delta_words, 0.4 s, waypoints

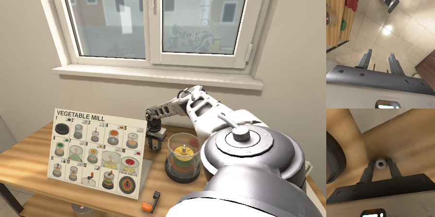R -42 570 601, 0 100 0, -93 0 38, 41. L -392 237 -167, 0 100 0, 4 0 -100, 49. Base. Head -62 29. Camera 1375, 0 49 87, 100 0 0

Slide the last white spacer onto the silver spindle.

R down 1 close 40
